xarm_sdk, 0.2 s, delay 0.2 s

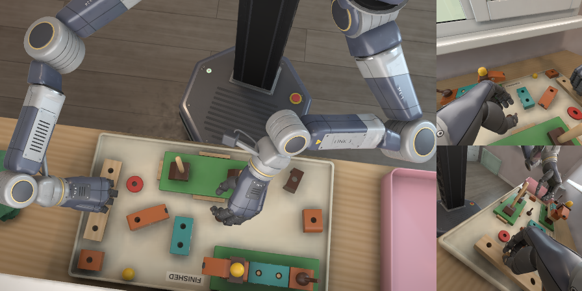R 556 -217 64, -12 -5 -99, -31 95 -1, 0, tips 14 39 124, 23 56 126, 4 51 124, -12 49 122, -28 52 109. L 503 59 141, 11 -48 -87, -97 -22 0, 24, tips 15 -27 124, 21 -66 125, 4 -66 125, -13 -67 121, -28 -68 109. Base. Camera 645 103 1053, -27 -9 -96, -33 94 0
right.set_servo_cartesian([556.0, -217.5, 64.1, -179.7, -7.6, -161.8])
right.set_gripper_position(0)
right.move_thumb(14.4, 39.3, 123.6)
right.move_index(22.6, 56.5, 125.8)
right.move_middle(3.6, 51.4, 123.6)
right.move_ring(-12.3, 49.2, 122.0)
right.move_little(-27.7, 51.6, 108.8)
left.set_servo_cartesian([502.7, 59.4, 140.7, 180.0, -29.7, -77.1])
left.set_gripper_position(213)
left.move_thumb(14.8, -27.1, 124.5)
left.move_index(20.7, -66.0, 125.4)
left.move_middle(4.1, -66.4, 125.2)
left.move_ring(-12.6, -66.8, 121.4)
left.move_little(-27.8, -68.4, 109.4)
base.move(0.0, 0.0, 0.0)

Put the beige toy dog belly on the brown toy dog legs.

right.set_servo_cartesian([553.1, -211.4, 63.5, -179.9, -7.7, -161.7])
right.move_thumb(16.5, 47.5, 120.5)
right.move_index(20.7, 48.6, 122.9)
right.move_middle(3.6, 50.5, 123.7)
right.move_ring(-12.3, 49.1, 122.0)
right.move_little(-27.3, 51.6, 109.1)
left.set_servo_cartesian([503.0, 59.7, 140.7, 180.0, -29.8, -77.0])
left.set_gripper_position(209)
left.move_thumb(14.7, -27.1, 124.5)
left.move_middle(4.1, -65.8, 125.4)
left.move_ring(-12.5, -66.2, 121.8)
left.move_little(-28.4, -68.6, 109.4)
base.move(-0.1, 0.1, 0.0)
